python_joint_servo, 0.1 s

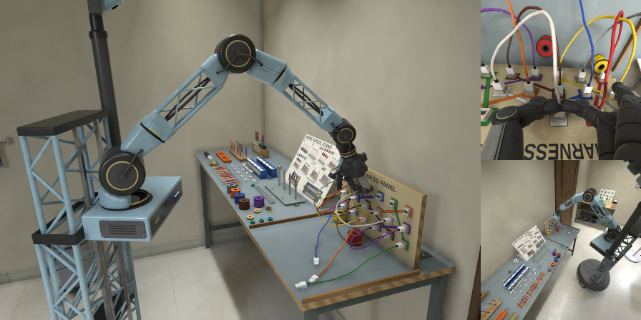R joints -23 44 -5 88 17 27 -108, 852 311 186, 33 20 -92, -43 90 4, 0, tips 0 -12 156, 30 100 174, 0 8 158, -30 106 171. Torso joints 565. Base. Camera 555 -997 719, -12 95 -29, 99 11 -4
arm.servo_j([-0.406, 0.767, -0.085, 1.535, 0.291, 0.474, -1.885])
arm.gripper.move(0.000)
arm.move_thumb(0.000, -0.012, 0.156)
arm.move_index(0.030, 0.100, 0.174)
arm.move_middle(0.000, 0.008, 0.158)
arm.move_ring(-0.030, 0.106, 0.171)
torso.move(0.565)
base.move(0.000, 0.000, 0.000)

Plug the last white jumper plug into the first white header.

arm.servo_j([-0.408, 0.768, -0.086, 1.528, 0.285, 0.481, -1.883])
arm.move_thumb(0.000, -0.012, 0.154)
arm.move_index(0.030, 0.116, 0.164)
arm.move_middle(0.000, 0.004, 0.153)
arm.move_ring(-0.030, 0.119, 0.162)
